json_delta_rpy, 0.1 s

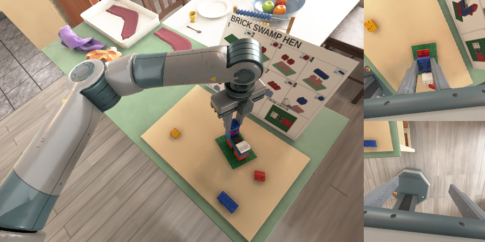R 449 -141 1127, 0 0 -100, 0 -100 0, 128. L 676 317 970, 0 0 -100, 98 -18 0, 31. Camera 444 119 1532, 17 47 -86, 81 -56 -15

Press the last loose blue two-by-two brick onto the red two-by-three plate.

{"left": {"position": {"x": -0.1, "y": -0.6, "z": -0.6}, "grip": 0.00}}
